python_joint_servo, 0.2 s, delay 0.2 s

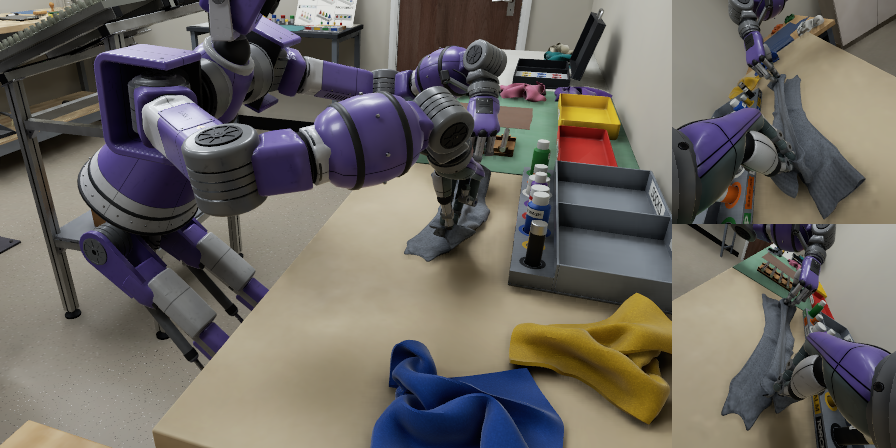R joints 121 46 -79 88 108 -67 -37, 571 -121 58, 0 0 -100, 25 97 0, 0, tips 11 42 125, 21 41 122, 9 56 126, -10 43 56. L joints 101 41 -45 84 93 -88 -42, 574 165 56, 0 0 -100, -20 98 0, 0, tips 14 -40 125, 25 -50 125, 8 -54 126, -10 -43 56. Torso joints 297. Base. Camera 665 -950 455, -30 84 -45, 94 33 0
right.servo_j([2.111, 0.796, -1.380, 1.535, 1.891, -1.174, -0.638])
right.gripper.move(0.000)
right.move_thumb(0.011, 0.042, 0.125)
right.move_index(0.021, 0.041, 0.122)
right.move_middle(0.009, 0.056, 0.126)
right.move_ring(-0.010, 0.043, 0.056)
left.servo_j([1.756, 0.717, -0.790, 1.463, 1.630, -1.535, -0.740])
left.gripper.move(0.000)
left.move_thumb(0.014, -0.040, 0.125)
left.move_index(0.025, -0.050, 0.125)
left.move_middle(0.008, -0.054, 0.126)
left.move_ring(-0.010, -0.043, 0.056)
torso.move(0.297)
base.move(0.000, 0.000, 0.000)

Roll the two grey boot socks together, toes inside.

right.servo_j([2.069, 0.865, -1.415, 1.668, 1.860, -1.098, -0.603])
right.move_thumb(0.018, 0.073, 0.110)
right.move_index(0.019, 0.035, 0.118)
right.move_middle(0.005, 0.039, 0.118)
left.servo_j([1.667, 0.793, -0.798, 1.597, 1.640, -1.466, -0.709])
left.move_thumb(0.018, -0.072, 0.110)
left.move_index(0.020, -0.039, 0.120)
left.move_middle(0.005, -0.037, 0.117)
torso.move(0.299)
